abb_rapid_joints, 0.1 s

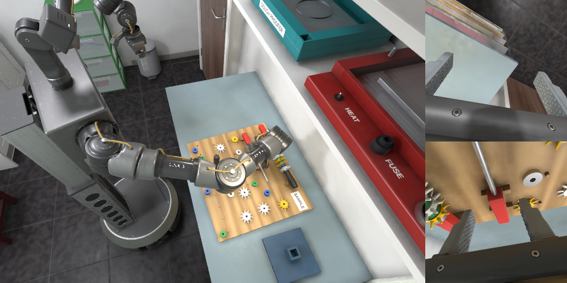R joints 74 42 -71 57 -75 14 28, 637 -337 75, 13 51 -85, -97 25 0, 60. L joints 150 28 -119 137 -53 37 -162, 349 190 334, 0 0 -100, 0 100 0, 110. Torso joints 771. Base. Camera 144 -731 1017, 30 46 -83, 84 -54 1
T_ROB_R: MoveAbsJ [73.9,41.9,-71.2,57.4,-75.2,14.1,27.7], vmax, fine, tool0;
T_ROB_R: g_MoveTo 60.4;
T_ROB_L: MoveAbsJ [149.6,28.0,-118.9,137.0,-52.9,36.9,-162.1], vmax, fine, tool0;
T_ROB_L: g_MoveTo 110.0;
Set_torso [770.6];
Set_base [0.0,0.0,0.0];

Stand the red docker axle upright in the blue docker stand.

T_ROB_R: MoveAbsJ [73.3,41.3,-71.3,57.0,-74.5,13.9,27.7], vmax, fine, tool0;
T_ROB_R: g_MoveTo 42.4;
